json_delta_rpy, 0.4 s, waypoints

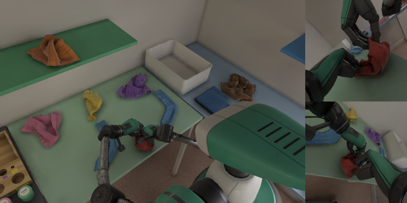R 446 -21 64, -1 1 -100, 96 -26 -2, 4, tips 15 39 123, 21 57 125, 4 58 124, -13 53 122, -28 55 109. L 535 -41 20, -6 -50 -86, 8 86 -51, 0, tips 15 -41 124, 21 -53 125, 4 -52 125, -13 -47 122, -27 -49 110. Base. Camera 12 437 1015, 48 -50 -72, -65 -76 9

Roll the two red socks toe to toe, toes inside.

{"right": {"position": {"x": 9.9, "y": 2.4, "z": -6.7}, "rotation": {"roll": 0.6, "pitch": 1.3, "yaw": 0.0}, "grip": 0.00, "thumb": {"thumb_x": 1.5, "thumb_y": 9.5, "thumb_z": -3.6}, "index": {"index_x": -0.3, "index_y": -7.2, "index_z": -2.6}, "middle": {"middle_x": 0.1, "middle_y": -1.9, "middle_z": -0.7}, "ring": {"ring_x": 0.0, "ring_y": -0.1, "ring_z": 0.0}, "little": {"little_x": 0.1, "little_y": 0.0, "little_z": 0.0}}, "left": {"position": {"x": 0.3, "y": 0.0, "z": 0.6}, "thumb": {"thumb_x": 0.0, "thumb_y": 1.1, "thumb_z": 0.3}, "index": {"index_x": 0.0, "index_y": 0.8, "index_z": -0.2}, "middle": {"middle_x": 0.0, "middle_y": 0.1, "middle_z": 0.0}, "ring": {"ring_x": 0.0, "ring_y": -0.6, "ring_z": 0.0}, "little": {"little_x": 0.3, "little_y": -0.8, "little_z": 0.0}}, "base": {"forward": 0.1, "left": -0.1, "turn_left": 0.0}}
